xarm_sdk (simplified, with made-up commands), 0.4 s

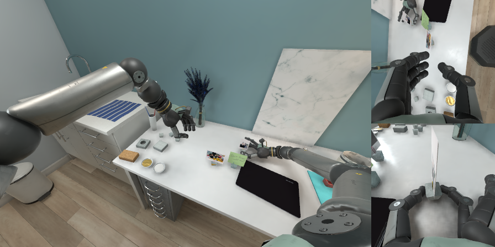R 539 -614 21, 71 58 -40, 66 -74 9, 25, tips 0 -22 144, 23 99 131, 0 20 146, -23 100 130. L 530 -195 312, -8 -55 -83, -67 65 -36, 18, tips 0 19 145, 23 -17 146, 0 -17 146, -23 -17 146. Camera 136 -35 652, 76 -30 -57, -36 -93 0
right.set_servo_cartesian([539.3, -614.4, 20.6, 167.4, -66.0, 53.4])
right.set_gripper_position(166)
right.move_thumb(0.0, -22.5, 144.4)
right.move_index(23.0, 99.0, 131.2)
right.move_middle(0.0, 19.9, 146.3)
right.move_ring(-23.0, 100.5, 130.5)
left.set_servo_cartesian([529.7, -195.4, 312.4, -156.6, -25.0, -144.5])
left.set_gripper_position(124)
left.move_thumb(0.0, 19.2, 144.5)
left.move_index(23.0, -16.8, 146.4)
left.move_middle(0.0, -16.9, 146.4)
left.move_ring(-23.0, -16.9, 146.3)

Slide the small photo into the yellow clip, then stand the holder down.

right.set_servo_cartesian([539.2, -614.3, 19.1, 167.5, -65.9, 53.2])
right.set_gripper_position(189)
right.move_thumb(0.0, -25.4, 144.5)
right.move_index(23.0, 97.7, 132.0)
right.move_middle(0.0, 22.0, 145.8)
right.move_ring(-23.0, 99.2, 131.2)
left.set_servo_cartesian([530.0, -195.6, 312.4, -156.6, -25.0, -144.5])
left.set_gripper_position(123)
left.move_thumb(0.0, 18.9, 144.4)
left.move_index(23.0, -16.5, 146.2)
left.move_middle(0.0, -16.4, 146.4)
left.move_ring(-23.0, -16.4, 146.3)
